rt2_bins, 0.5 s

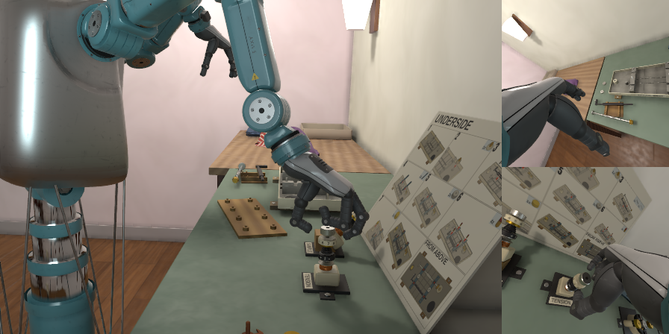R 156 -726 85, 0 0 -100, 34 -94 0, 33, tips 16 14 110, 15 80 111, 6 44 74. L 464 -91 347, 0 0 -100, -100 0 0, 96, tips 15 12 123, 21 -106 124, 4 -106 125. Base. Camera -416 -1132 332, 69 70 -19, 72 -70 2

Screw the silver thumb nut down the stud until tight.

0 125 141 140 128 128 128 129 129 124 134 128 132 135 128 128 128 128 128 128 128 128 128 0 128 128 128 128 128 128 128 128 128 128 128 128
